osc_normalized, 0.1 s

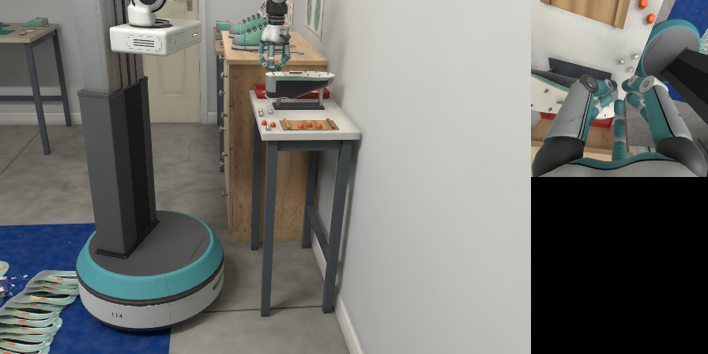R 469 158 999, 0 0 -100, -95 32 0, 23, tips 0 -20 146, 19 -6 146, 12 16 146, -12 16 146, -18 -6 146. Camera 830 -1531 1379, -20 88 -43, 97 23 3

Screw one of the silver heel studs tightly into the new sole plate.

[-0.004, -0.010, -0.002, 0.000, 0.001, 0.024, 0.70, 0.000, 0.000, 0.000, 0.000, 0.000, 0.000, 0.000, 0.000, 0.000, 0.000, 0.000, 0.000, 0.000, 0.000, 0.000]
